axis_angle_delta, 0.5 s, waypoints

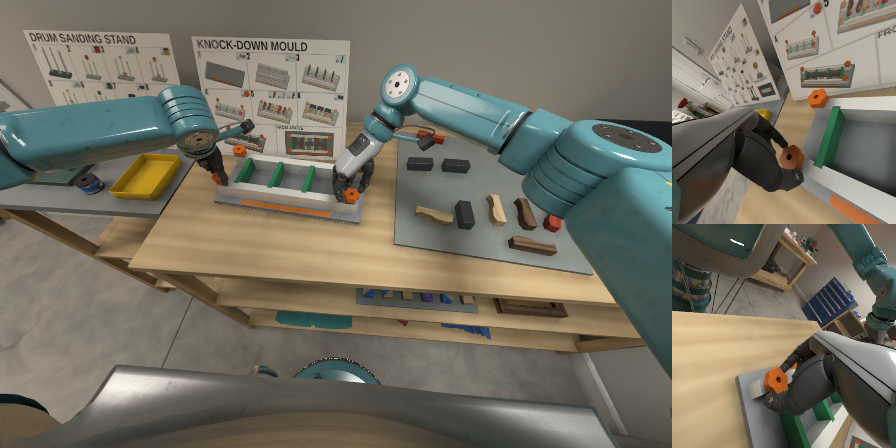R 522 -4 902, 0 1 -100, -53 85 1, 24, tips 15 20 124, 15 73 125, 6 44 74. L 556 326 903, 0 0 -100, -64 -77 0, 25, tips 14 -19 125, 15 -74 125, 7 -43 74. Base. Camera 164 5 1290, 57 4 -82, 7 -100 0

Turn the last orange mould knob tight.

right position: 0.0 0.0 -0.1; rotation: -0.02 -0.02 1.00 30.9; gripper: 2.4; thumb: 0.0 0.0 0.0; index: 0.0 0.0 0.0; middle: 0.0 0.0 0.0
left position: -0.1 -0.1 -0.1; rotation: 0.01 -0.01 1.00 30.4; gripper: 2.5; thumb: 0.0 0.0 0.0; index: 0.0 0.1 0.0; middle: 0.0 0.0 0.0
